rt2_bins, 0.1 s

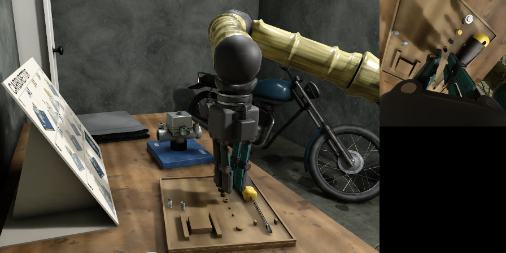R 617 56 878, 1 0 -100, -94 -35 -1, 17. Camera 746 655 1164, -8 -96 -28, -100 8 1

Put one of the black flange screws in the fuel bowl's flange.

0 128 128 123 128 128 128 216
